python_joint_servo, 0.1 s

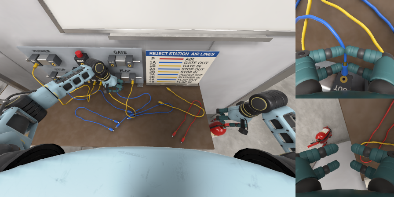R joints -38 51 25 131 55 -96 -55, 288 -386 131, 0 0 -100, 29 96 0, 20, tips 19 -18 109, 19 18 109, -19 18 109, -19 -18 109. L joints 45 44 -61 84 73 -72 -57, 498 199 71, 1 -28 -96, -3 96 -28, 0, tips 19 7 107, 19 -7 107, -19 -11 107, -19 12 107. Torso joints 834. Base. Head 1 62. Camera 117 1 675, 47 1 -88, 2 -100 0
right.servo_j([-0.666, 0.887, 0.442, 2.283, 0.962, -1.668, -0.967])
right.gripper.move(0.020)
right.move_thumb(0.019, -0.018, 0.109)
right.move_index(0.019, 0.018, 0.109)
right.move_middle(-0.019, 0.018, 0.109)
right.move_ring(-0.019, -0.018, 0.109)
left.servo_j([0.790, 0.765, -1.072, 1.462, 1.281, -1.265, -0.997])
left.gripper.move(0.000)
left.move_thumb(0.019, 0.007, 0.107)
left.move_index(0.019, -0.007, 0.107)
left.move_middle(-0.019, -0.011, 0.107)
left.move_ring(-0.019, 0.012, 0.107)
torso.move(0.834)
base.move(0.000, 0.000, 0.000)
head.move(0.022, 1.079)

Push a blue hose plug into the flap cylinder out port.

left.servo_j([0.789, 0.766, -1.072, 1.464, 1.280, -1.265, -0.997])
left.move_thumb(0.018, -0.004, 0.098)
left.move_index(0.019, 0.008, 0.093)
left.move_middle(-0.019, 0.005, 0.093)
left.move_ring(-0.019, -0.005, 0.093)
